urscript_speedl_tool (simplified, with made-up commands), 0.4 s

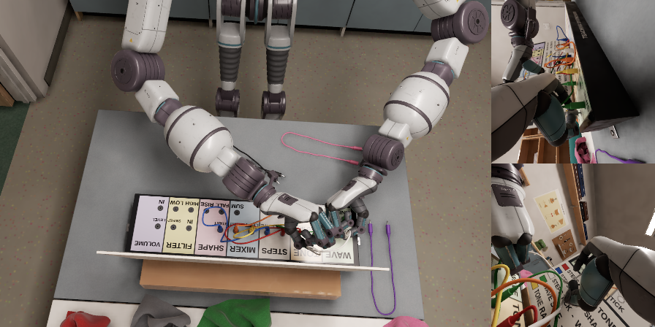R 201 1009 252, 42 51 -75, 64 -75 -16, 12, tips 24 35 133, 26 81 135, 9 54 93. L 302 1113 309, 12 51 -85, 97 14 22, 0, tips 22 -43 133, 27 -68 135, 8 -57 78. Base. Camera 1194, 2 90 43, 100 -3 0

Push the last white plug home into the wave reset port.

right: speedl(in_tool([0.000, 0.000, 0.000, 0.00, 0.00, 0.00]), a=5)
right: rq_move(229)
right: set_thumb([0.000, 0.000, 0.000])
right: set_index([0.000, 0.000, 0.000])
right: set_middle([0.000, 0.000, 0.000])
left: speedl(in_tool([0.004, 0.002, 0.002, -0.01, 0.01, 0.01]), a=5)
left: rq_move(254)
left: set_thumb([0.000, 0.000, 0.000])
left: set_index([0.000, 0.000, 0.000])
left: set_middle([0.000, 0.000, 0.000])
set_base([0.000, 0.000, 0.000])
